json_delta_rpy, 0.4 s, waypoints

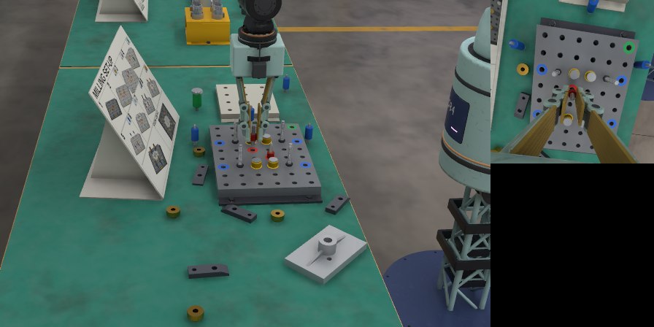R 685 80 76, -1 -2 -100, -100 0 1, 16. Camera 902 1644 904, -11 -86 -50, -99 11 3

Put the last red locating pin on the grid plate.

{"arm": {"position": {"x": 0.5, "y": 0.9, "z": -5.2}, "rotation": {"roll": 0.9, "pitch": -0.5, "yaw": 0.0}, "grip": 0.00}}
